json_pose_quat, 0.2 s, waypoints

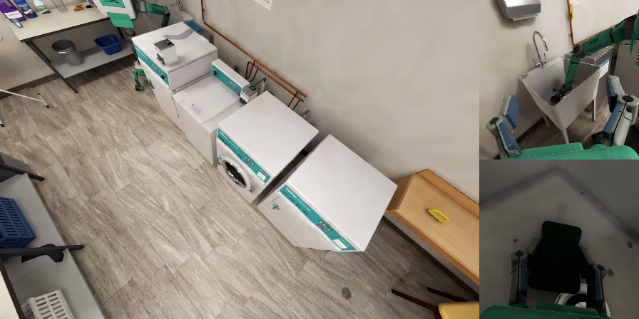R 609 -396 582, 71 -13 -69, -18 -98 0, 53. L 441 186 1181, 3 -99 -15, -100 -3 2, 116. Base. Camera -2722 -1275 2276, 43 -12 -90, -6 -99 11
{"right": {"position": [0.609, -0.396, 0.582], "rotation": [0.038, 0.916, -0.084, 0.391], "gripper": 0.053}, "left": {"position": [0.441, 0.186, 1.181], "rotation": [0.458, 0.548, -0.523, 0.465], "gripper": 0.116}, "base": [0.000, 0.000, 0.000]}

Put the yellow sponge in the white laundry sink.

{"right": {"position": [0.610, -0.395, 0.580], "gripper": 0.052}, "left": {"rotation": [0.459, 0.547, -0.523, 0.465]}}
